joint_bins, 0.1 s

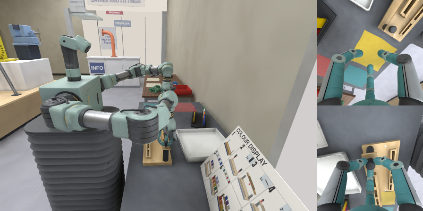R joints 94 28 -93 103 -121 106 79, 485 -100 138, 0 0 -100, -79 61 0, 18, tips 0 -16 146, 15 9 146, -16 9 146. L joints 102 50 -90 92 -124 122 -119, 521 312 225, 0 0 -100, -50 -87 0, 41, tips 0 29 146, 25 -14 147, -25 -14 146. Torso joints 341. Base. Camera 406 -779 617, 5 93 -37, 100 -5 1

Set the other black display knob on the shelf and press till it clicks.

128 128 128 128 128 128 128 6 128 128 128 128 128 128 128 128 128 128 128 128 128 128 128 128 74 128 128 128 128 128 128 128 128 128 128 128 128 128
